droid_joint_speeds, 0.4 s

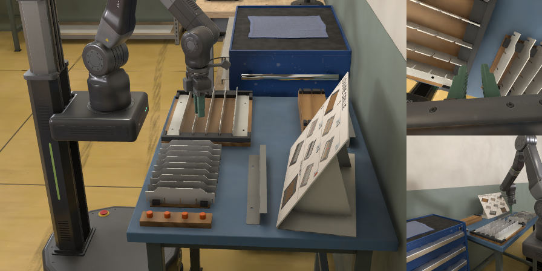R joints 23 29 104 1 47 -48, 400 -215 118, 0 1 -100, 41 -91 -1, 20. Torso joints 464. Base. Camera 584 -1818 853, -10 89 -45, 100 9 -3

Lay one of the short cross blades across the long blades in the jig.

[0.36, 0.19, -0.13, -0.01, -0.05, 0.56, 0.82, 0.000, 0.000, 0.000, 0.000]
